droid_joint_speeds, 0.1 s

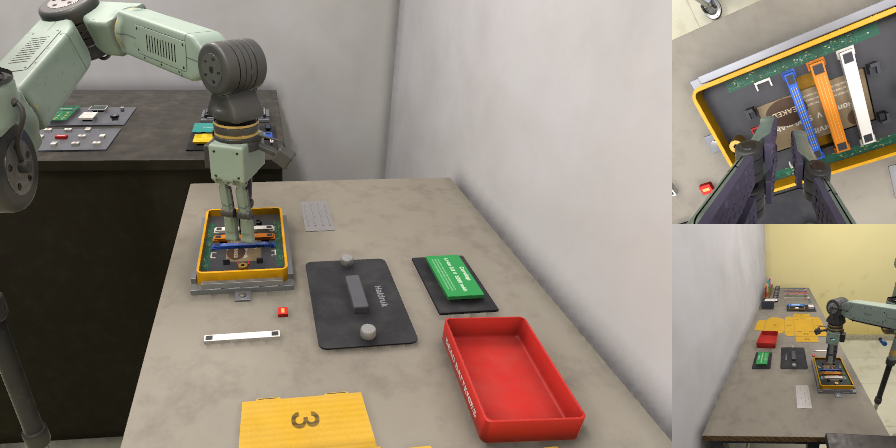R joints -87 108 78 135 69 85 -28, 537 86 69, 0 -1 -100, 37 93 -1, 12. Torso joints 615. Base. Camera 566 -630 459, 14 87 -47, 99 -14 3

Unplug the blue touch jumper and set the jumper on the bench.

[-0.17, 0.05, 0.17, -0.03, 0.06, -0.16, -0.75, 0.90, 0.002, 0.000, 0.000, 0.00]
